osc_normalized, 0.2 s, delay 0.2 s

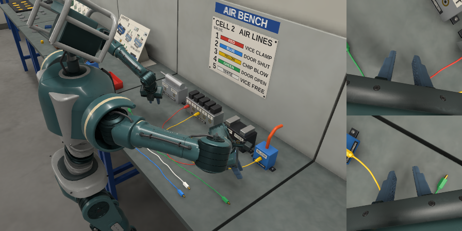R 467 -403 85, 31 -35 -88, -75 -66 0, 32. L 477 219 91, 34 30 -89, 67 -74 1, 32. Base. Camera -229 -903 943, 48 65 -58, 81 -59 0

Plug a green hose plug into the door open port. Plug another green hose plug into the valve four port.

[-0.128, -0.023, -0.041, 0.000, -0.004, -0.233, 0.41, -0.130, 0.174, -0.035, 0.003, 0.004, 0.209, 0.41, 0.000, 0.000, 0.000]
